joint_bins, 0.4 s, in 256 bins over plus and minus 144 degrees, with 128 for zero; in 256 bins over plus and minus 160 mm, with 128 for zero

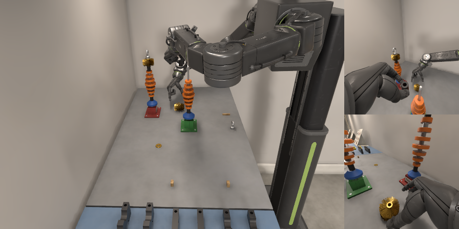R joints 22 48 -35 70 106 -57 -34, 480 -273 68, -29 50 -82, 87 50 -1, 51, tips 13 -4 104, 13 82 106, 6 37 62, -8 34 56, -18 33 50. L joints 82 39 -83 112 88 -45 44, 447 -36 346, -36 -44 -82, -77 63 0, 5, tips 13 -27 104, 13 -52 105, 6 -38 53, -9 -36 47, -18 -35 43. Torso joints 840. Base. Camera 412 975 663, 7 -87 -49, -100 -5 -4

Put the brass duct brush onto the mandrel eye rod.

128 128 128 128 128 128 128 162 128 128 128 128 128 128 128 128 128 128 128 128 128 128 128 128 128 128 128 128 128 128 0 128 128 128 128 128 128 128 128 128 128 128 128 128 128 128 128 128 128 128
